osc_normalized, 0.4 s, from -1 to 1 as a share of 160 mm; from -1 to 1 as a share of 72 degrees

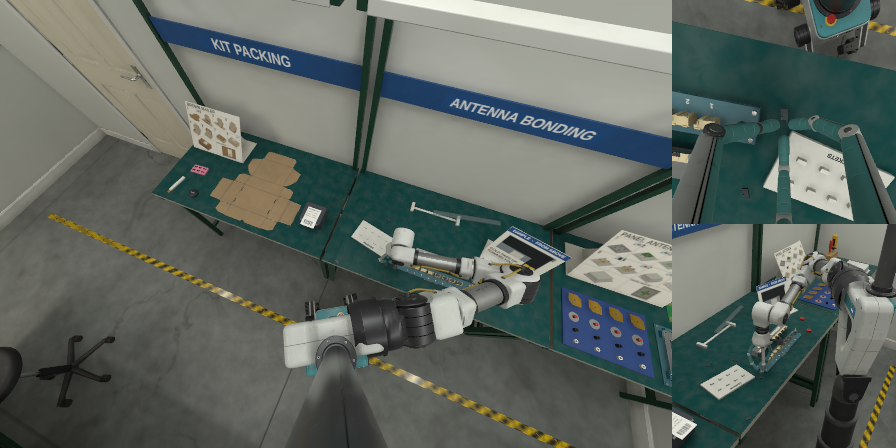R 298 -322 48, -1 0 -100, 76 65 -1, 14, tips 0 -13 199, 12 7 200, -12 7 199. Base. Camera 36 -20 1160, 41 -6 -91, -16 -99 -1

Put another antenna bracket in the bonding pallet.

[0.008, -0.007, -0.176, -0.001, -0.006, 0.001, 0.83, 0.000, 0.000, 0.000, 0.000, 0.000, 0.000, 0.000, 0.000, 0.000, 0.000, 0.000, 0.000]
